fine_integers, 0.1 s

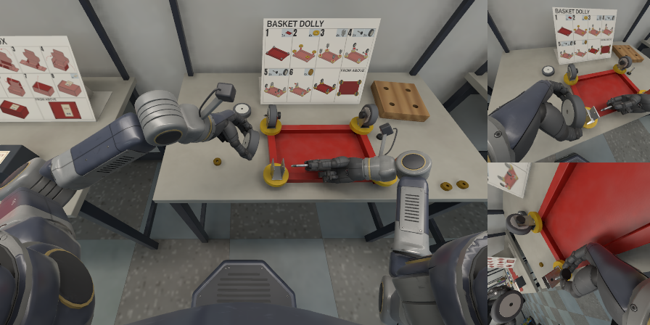R 423 -201 85, -3 100 0, 50 1 -87, 18, tips 15 29 124, 23 62 126, 6 62 126, -10 43 56, -22 42 50. L 421 -10 193, -14 -62 -77, -99 1 16, 69, tips 15 -4 124, 24 -88 125, 6 -88 126, -10 -43 56, -22 -41 51. Base. Head 0 57. Camera 103 0 598, 54 0 -84, 0 -100 0
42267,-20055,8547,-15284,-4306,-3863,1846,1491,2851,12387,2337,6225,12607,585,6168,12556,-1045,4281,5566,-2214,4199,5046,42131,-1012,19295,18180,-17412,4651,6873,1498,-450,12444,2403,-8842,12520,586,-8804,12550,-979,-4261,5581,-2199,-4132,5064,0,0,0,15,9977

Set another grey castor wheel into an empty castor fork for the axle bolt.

42267,-20033,8569,-15278,-4305,-3864,354,1734,4250,11989,2160,5152,12274,671,5746,12439,-1067,4308,5559,-2146,4114,5085,41960,-4535,18412,17597,-15949,5640,5410,1558,-1994,12432,2360,-8062,12526,561,-8013,12488,-989,-4278,5568,-2132,-4059,5123,17,-6,1,17,9971
